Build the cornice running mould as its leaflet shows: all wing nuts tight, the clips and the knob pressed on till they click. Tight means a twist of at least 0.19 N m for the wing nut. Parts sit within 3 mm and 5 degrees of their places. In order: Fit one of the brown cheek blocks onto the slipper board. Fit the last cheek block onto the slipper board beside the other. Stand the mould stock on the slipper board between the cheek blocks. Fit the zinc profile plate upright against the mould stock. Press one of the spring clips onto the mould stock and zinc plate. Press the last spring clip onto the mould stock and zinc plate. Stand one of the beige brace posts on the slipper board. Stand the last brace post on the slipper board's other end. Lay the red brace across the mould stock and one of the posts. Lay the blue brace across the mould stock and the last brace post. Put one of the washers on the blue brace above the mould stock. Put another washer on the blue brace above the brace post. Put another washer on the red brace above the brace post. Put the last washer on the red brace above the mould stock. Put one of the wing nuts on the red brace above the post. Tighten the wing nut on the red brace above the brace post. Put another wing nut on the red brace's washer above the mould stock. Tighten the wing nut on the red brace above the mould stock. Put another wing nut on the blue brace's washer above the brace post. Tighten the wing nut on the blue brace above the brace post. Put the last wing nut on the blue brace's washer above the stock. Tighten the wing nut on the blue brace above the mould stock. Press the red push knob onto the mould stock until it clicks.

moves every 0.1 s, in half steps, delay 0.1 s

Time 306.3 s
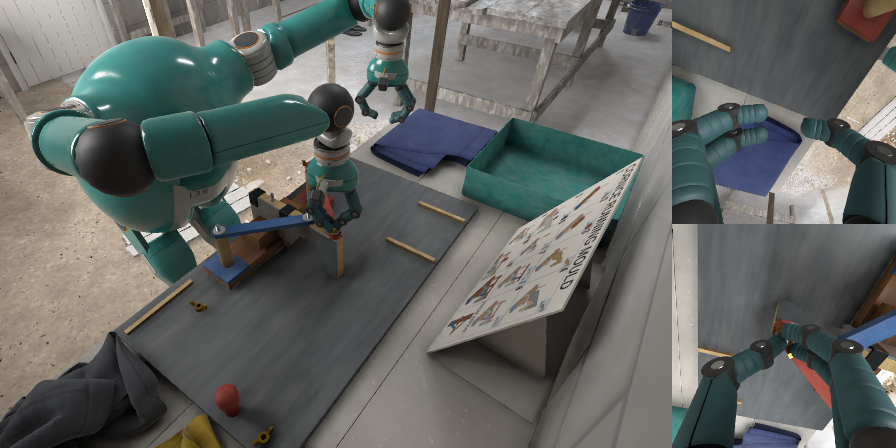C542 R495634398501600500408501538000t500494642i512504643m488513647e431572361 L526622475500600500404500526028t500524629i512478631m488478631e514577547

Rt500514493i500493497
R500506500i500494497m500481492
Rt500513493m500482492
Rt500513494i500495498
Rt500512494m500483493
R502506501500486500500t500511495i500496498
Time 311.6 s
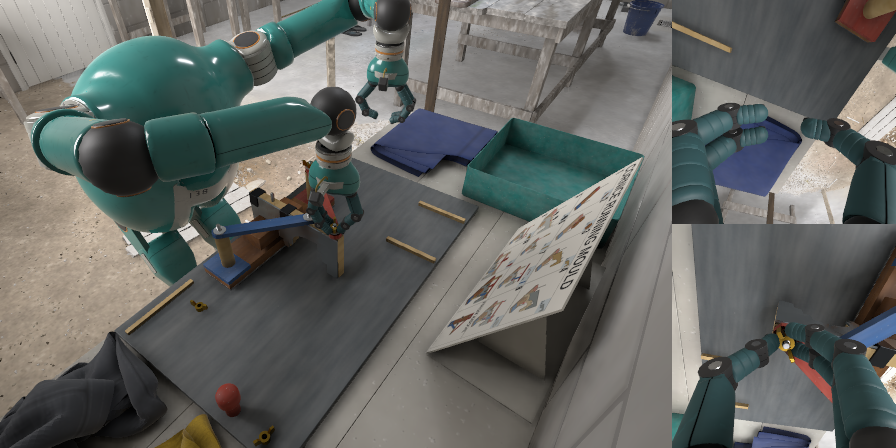C542 R496635398500600500411500545007t500488645i512509646m488515647e431572362 L526622475500600500404500526028t500524629i512478631m488478631e514577547

Rt500512495m500486495
Rm500485494
Rt500514494m500484494
R500500503498504499500m500483493
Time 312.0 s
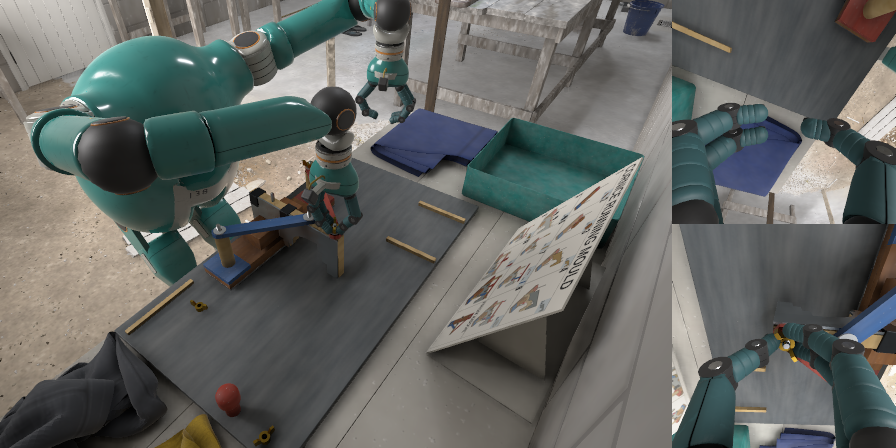C542 R496635398500600500413500550006t500488645i512507645m488515647e431572362 L526622475500600500404500526028t500524629i512478631m488478631e514577547

R500500503498516499500t500515493i500496498m500482493
R499500502501530498500t500516492m500481492
R499500502501532498500t500517492i500496498
R502500501500528500500t500518491i500498499m500479491
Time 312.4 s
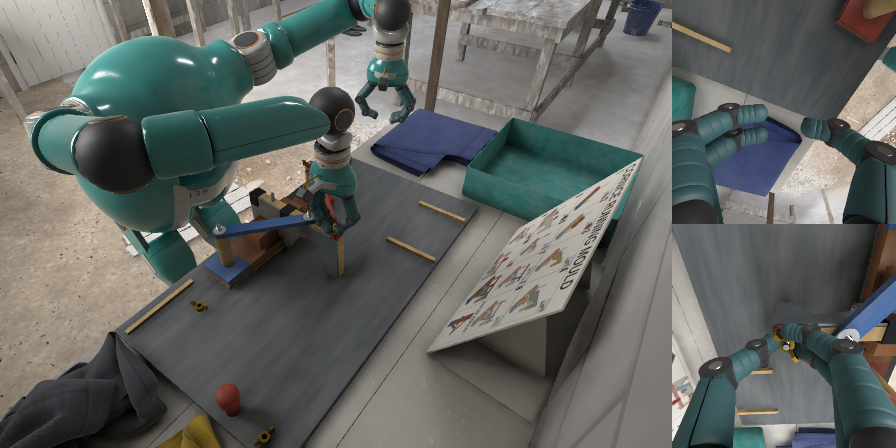C542 R495635398501600500423501564005t500488645i512504644m488516647e431571361 L526622475500600500404500526028t500524629i512478631m488478631e514577547

R503500503500518500500t500517492i500494497m500479491
Rm500480492
hold
hold
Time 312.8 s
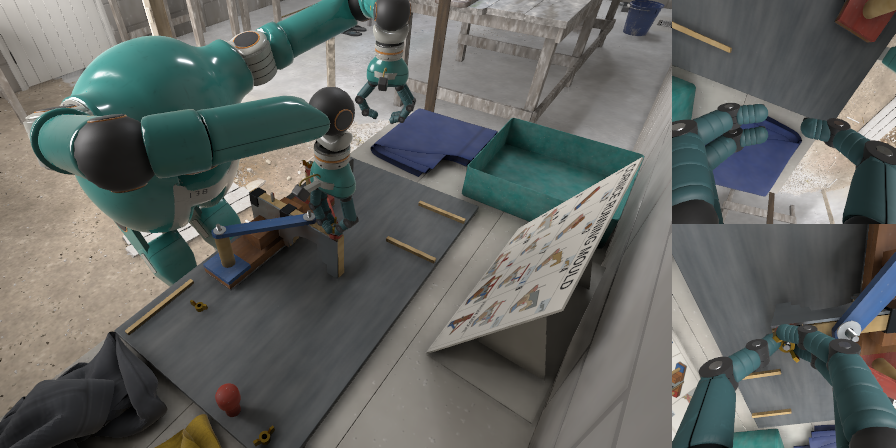C542 R495635398500600500428500569003t500488645i512501642m488516647e431571362 L526622475500600500404500526028t500524629i512478631m488478631e514577547

R502500504500516500500i500498499m500478491
R500500503500528500500
R500500503500534500500t500516492m500480491
R502500501498532499500
